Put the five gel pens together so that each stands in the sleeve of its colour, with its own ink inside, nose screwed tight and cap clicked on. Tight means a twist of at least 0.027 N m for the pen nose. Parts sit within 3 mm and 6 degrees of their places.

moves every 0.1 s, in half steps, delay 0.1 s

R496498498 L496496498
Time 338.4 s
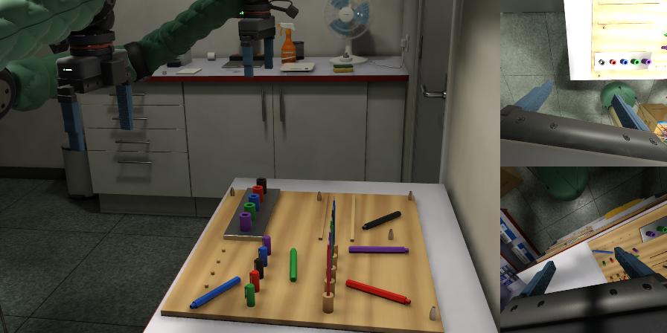C520 R438567461500600500542500591110e395531344 L502567595500600500458500409110e411566663

L496496498 B500502501
B501507504
B503514507
B504521510
B505528514
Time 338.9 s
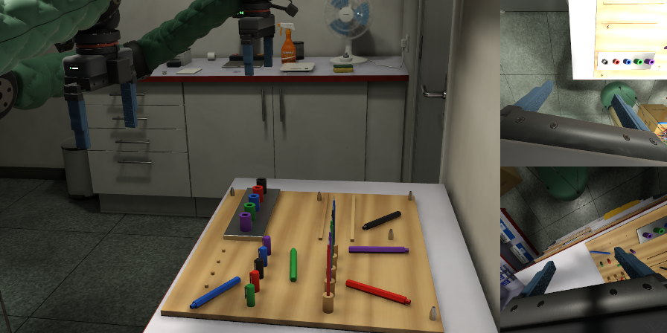C520 R443567469500600500541500591110e401530351 L503567605500600500460500408110e410567669

B505533517
B506539520
B507544523
B508548525
B507549525
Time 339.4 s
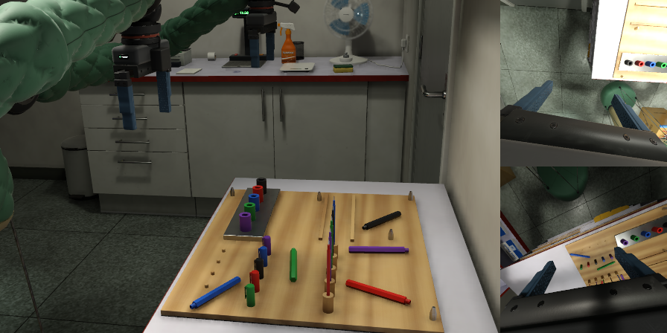C520 R455566495500600500534500594110e422530375 L506567634500600500466500406110e409567693

B508551527
R496496498 B508551526
B508550526
B507547524
B507545524
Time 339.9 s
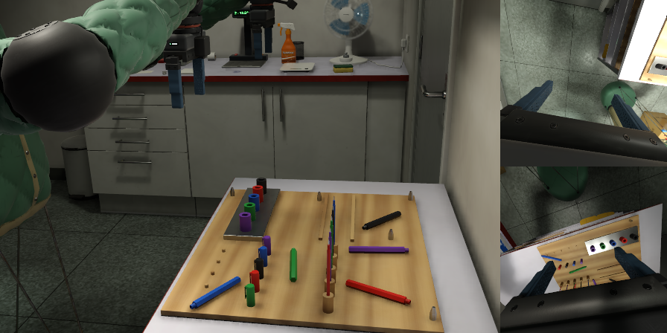C520 R469566533500600500525500597110e446530407 L506567677500600500476500403110e404567723

B506541521
B506536518
B505530515
B504523513
B503516509
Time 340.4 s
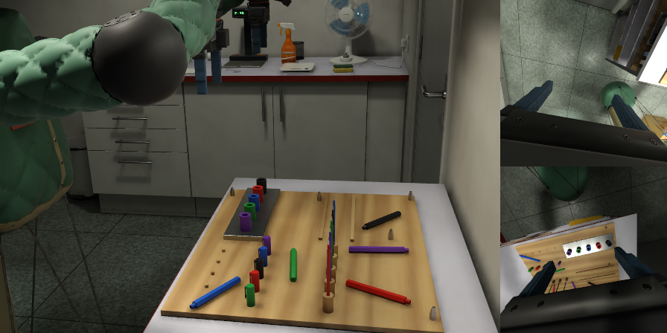C520 R475567555500600500519501598110e461531430 L504567700500600500481500402110e399566744

B501509505
hold
hold
hold
hold
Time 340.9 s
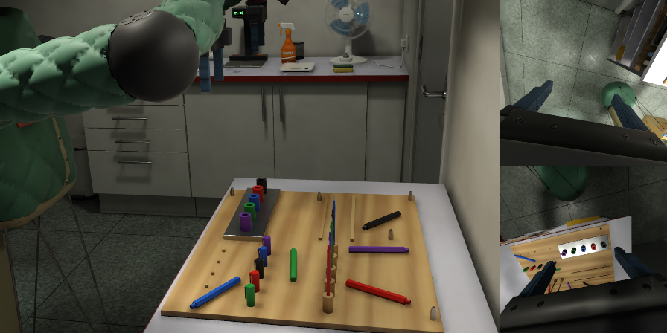C520 R476566557500600500519500598110e463531433 L503566703500600500482500402110e398566746

hold
R507510487496526500460
R513522468492556499460
R523536449487586495460
R528544441483602494460e486482483
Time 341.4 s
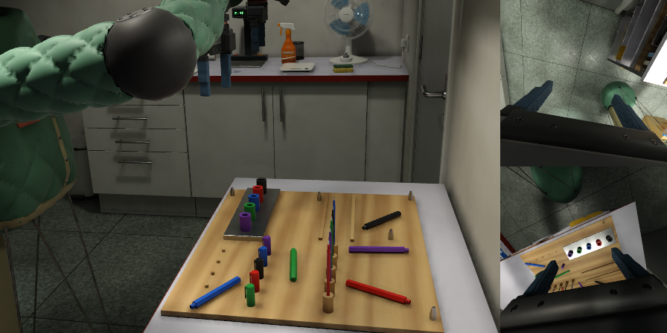C520 R479571552500600495551505586078e461529431 L504567703500600500482500402110e398566746

R534550438483612492460e486480485
R536550438483616488460e486480485
R534548440482614482468
R534548438480612480500
R535546436481612476500
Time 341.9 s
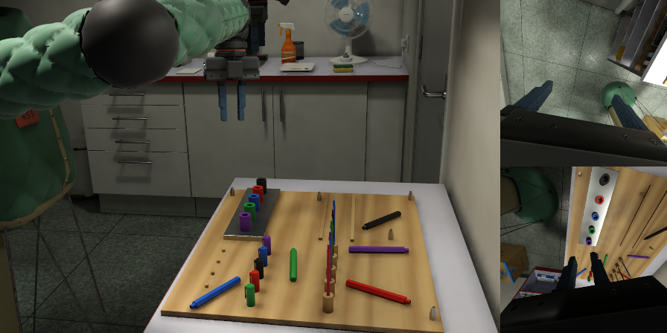C520 R488584537498598479600503502026e457524426 L504567703500600500482500402110e398567746

R535548436481612472500
R534548438480610468500e498490502
R534550438480612466500e501490506
R534548438480610462500
R535550436479610458500
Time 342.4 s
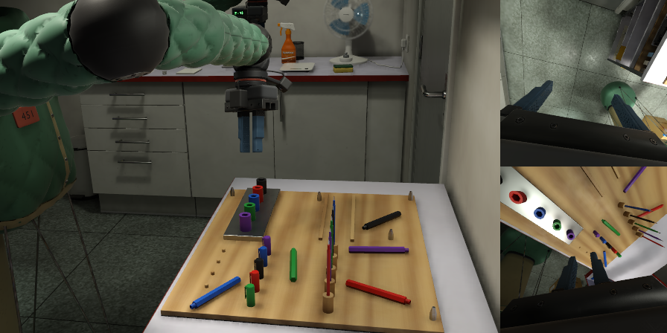C520 R497598521496594465555473421026e455521424 L504567703500600500482500402110e398567746

R535550436479608454500
R534548438479602452500
R534550438478604448500e512508515
R532552440480602446500e514510519
R532554440480602442500
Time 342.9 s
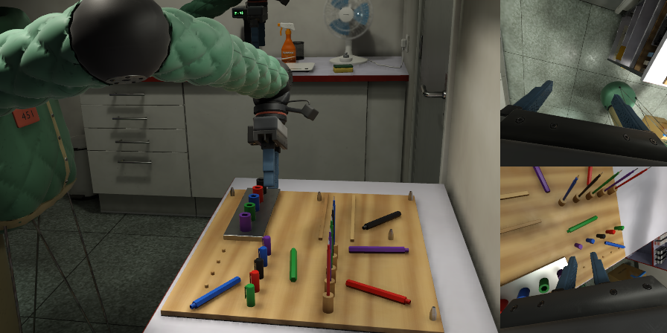C520 R507613503495586450447455428026e455522424 L504567703500600500482500402110e398567746

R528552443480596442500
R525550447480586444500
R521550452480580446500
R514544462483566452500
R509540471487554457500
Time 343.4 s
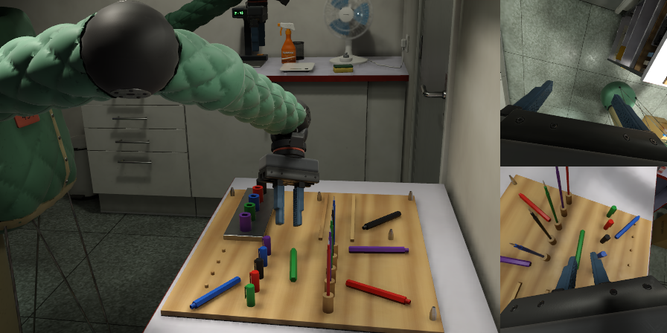C520 R513626492495579439402485490026e458528425 L504567703500600500482500402110e398567746

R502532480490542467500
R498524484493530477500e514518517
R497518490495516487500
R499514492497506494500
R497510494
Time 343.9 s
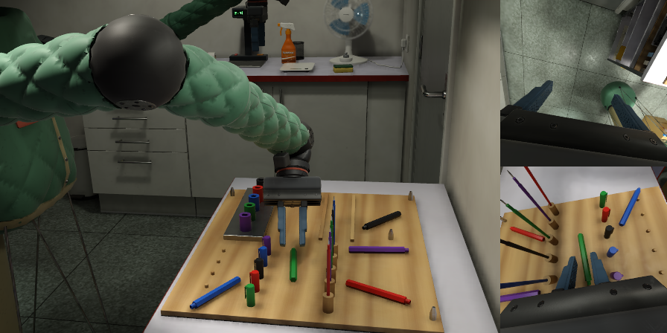C520 R513632489495576436400500509026e459532426 L504567703500600500482500402110e398567746

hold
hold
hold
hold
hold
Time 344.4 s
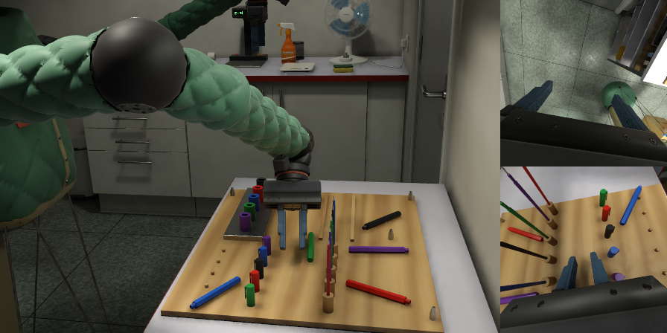C520 R513632489494577436400500509026e459532426 L504567703500600500482500402110e398567746

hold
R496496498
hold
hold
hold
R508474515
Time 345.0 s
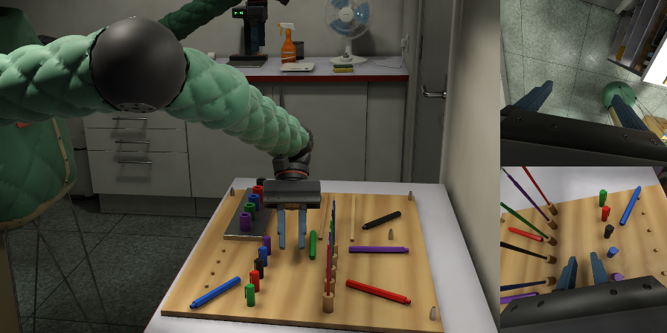C520 R513632489494577436400500509026e459532426 L504567703500600500482500402110e398567746

R518456534500502500500
R531456563500504500500
R539474580
R541492580500504500500
R535504565
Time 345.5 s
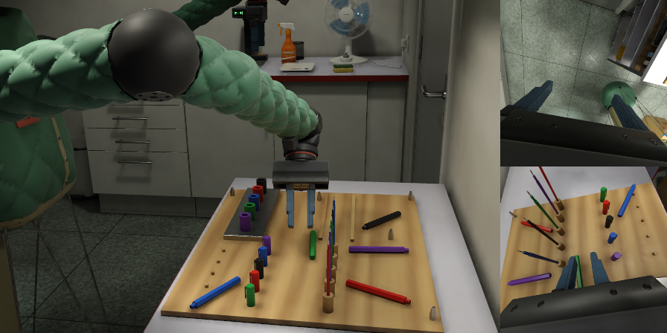C520 R520625502493576436401500511026e466531439 L504567704500600500482500402110e398567746

R522518536
R509524511502502498500
R502524496
R497518494
R497508494
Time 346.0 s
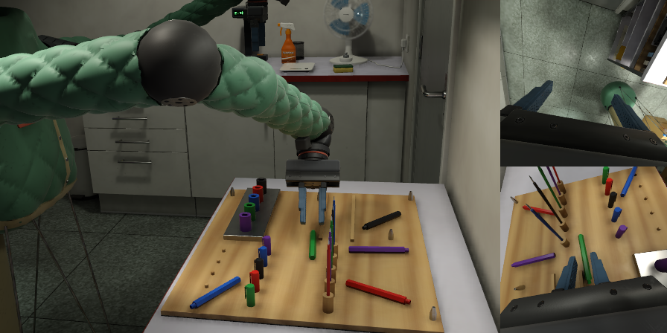C520 R525630508492577437401500513026e469536444 L504567703500600500482500402110e398567746

R498502496
hold
R498498498
R498498498
hold
hold
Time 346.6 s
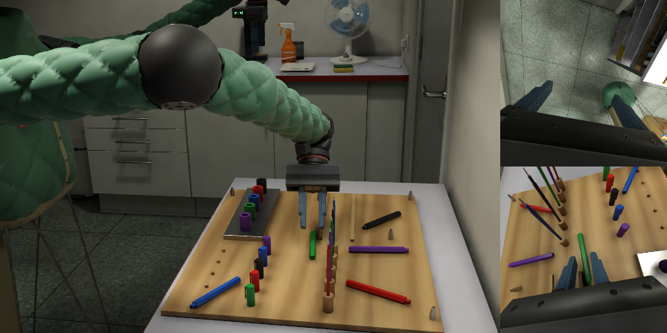C520 R525632508492577437401500513026e469536444 L504567703500600500482500402110e398567746

hold
R497510494e508510515
R499524488500498500500
R499530486
R497526488500500500500
R497518492
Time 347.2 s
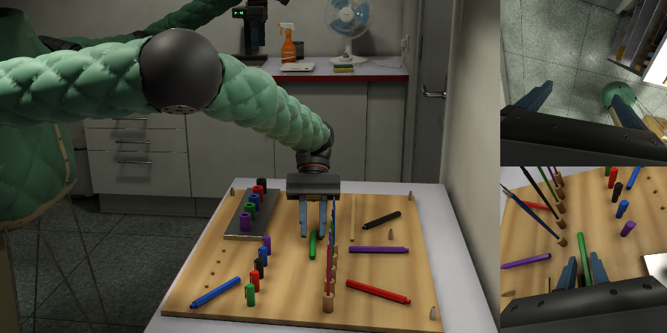C520 R525638506492577436401500512026e469538444 L504567703500600500482500402110e398567746

R497508494
R498502496
hold
R498498498500500500474
hold
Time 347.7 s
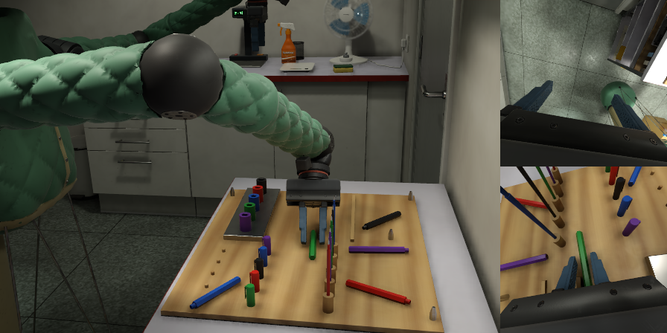C520 R525639506492577436401500512026e469539443 L504567703500600500482500402110e398567746

hold
hold
hold
hold
R497472508503496506500
R498446518504488518500
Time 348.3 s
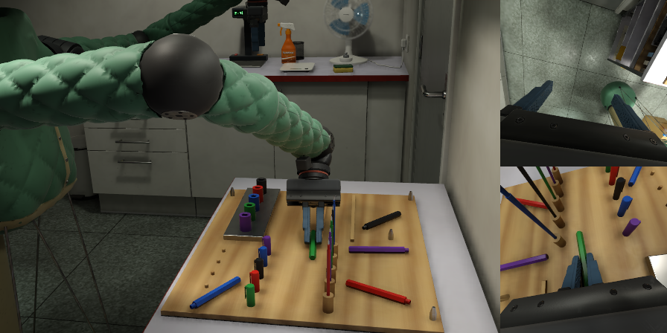C520 R525636507491577437401497510013e469539443 L504567703500600500482500402110e398567746

R491428529513472543500e505460532
R480426534519456566500e506454540
R468428538528446577500e505446544
R456440539533446579500e504464536
R448442542539444578500e504468534
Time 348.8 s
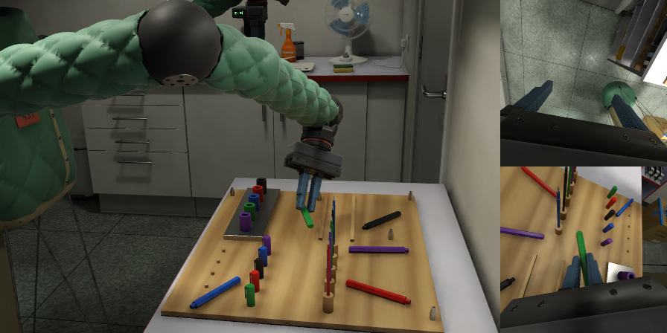C520 R519620515471578445418450471013e469525449 L504567703500600500482500402110e398567746

R442450542544446574500e503476528
R442450542548448571500e502486520
R440452543552448569500e504494518
R438458541557448566500e504492518
R438460543561450562500e505504510
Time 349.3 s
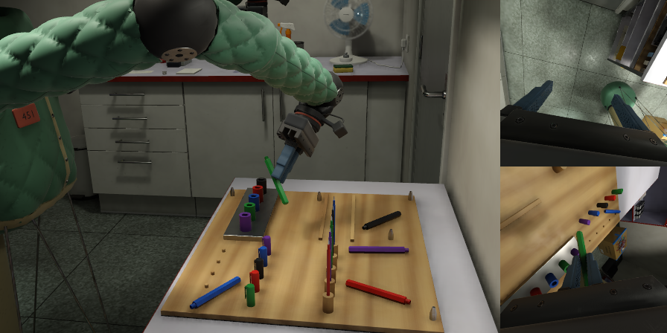C520 R505609526447574459482442420013e468519452 L504567703500600500482500402110e398567746

R438468543562454556500e505508510
R446482536557462548500e508526503
R459502527550468539500
R473524515544476532500
R485534506533482523500
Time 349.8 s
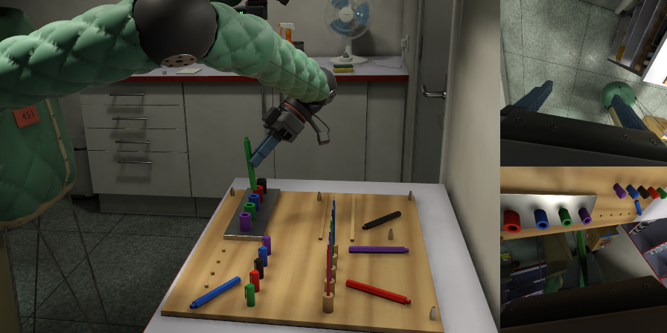C520 R494607535430566472527489404013e469526449 L504567703500600500482500402110e398566746

R494530501522488514500
R496522500511494507500
R496514500
R496508498
R498504498
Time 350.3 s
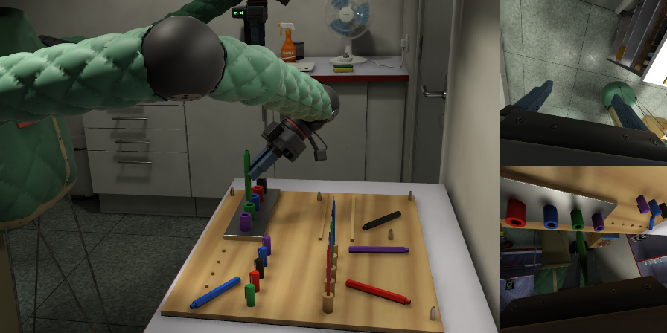C520 R493613536427564475533500405013e470534447 L504567703500600500482500402110e398567746

hold
hold
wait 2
R498500498
R500504498500504498500
R500508498500506498500
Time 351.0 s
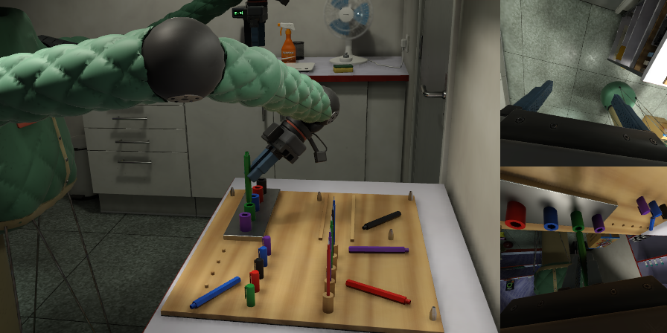C520 R493614536427564475532500405013e470534447 L504567703500600500482500402110e398567746

R500508498
R498510498
R498508498
R496508498
R498508498
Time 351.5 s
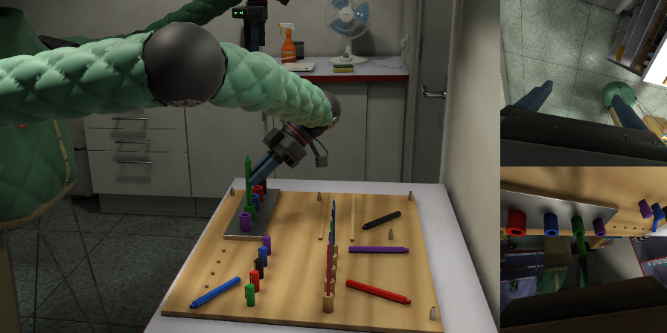C520 R494616535427564477530500405013e470536447 L504567703500600500482500402110e398567746

R498510498
R498510498
R496510498
R498508498
R498508498
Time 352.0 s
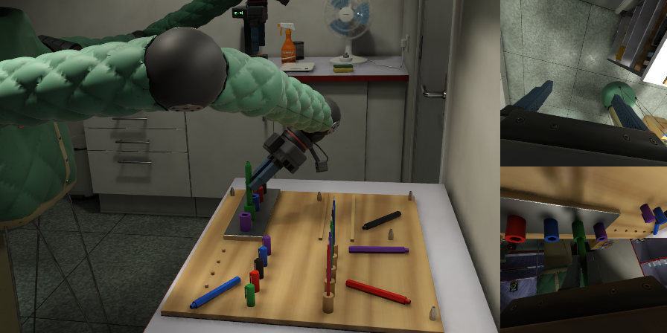C520 R493619535427565477530500405013e471538447 L504567703500600500482500402110e398567746

R498508498
R498508498
R498508498
R498508498
R498508498
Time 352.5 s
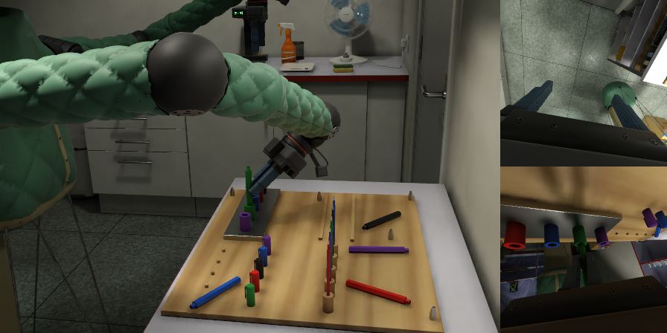C520 R494622535427564477530500405013e471540447 L504567703500600500482500402110e398567746

R498506498
hold
hold
hold
R498498498502500500511
hold
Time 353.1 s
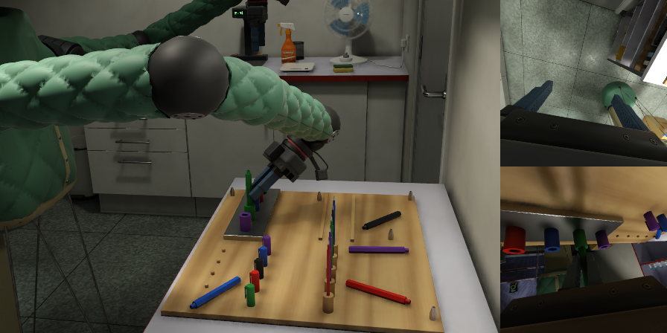C520 R494624535427565477530500405013e471541447 L504567703500600500482500402110e398567746

R498498498500500500500
hold
hold
hold
R510472503e506490521
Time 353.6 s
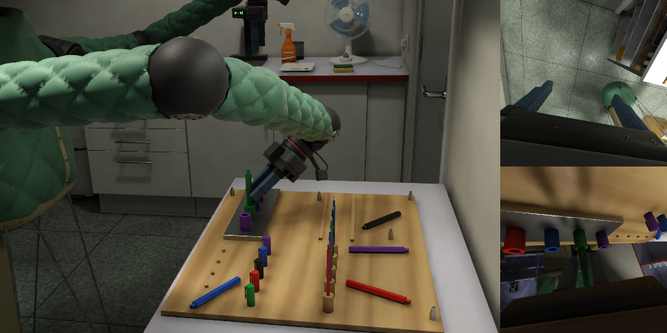C520 R494624535427564477530500405024e471541447 L504567703500600500482500402110e398567746

R529446507504500496503
R555434506516498478500
R577446502526496461500 L496496498
R594466492531494452500
R601488487531492450500e490494477
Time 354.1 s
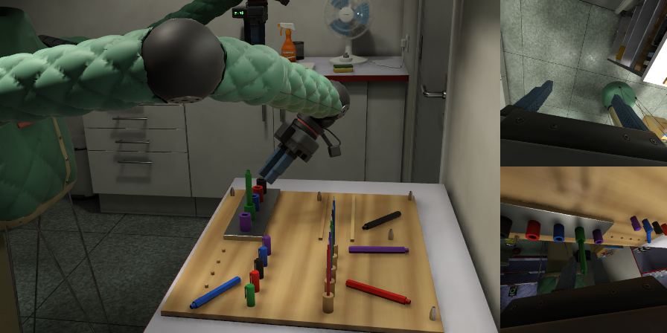C520 R509612536444582486533507406027e468532444 L504567703500600500482500402110e398567746

R605506483531492450500e489504473
R609512484531492448500
R609516482529490447500
R607520483526490445500
R605524481526490445500
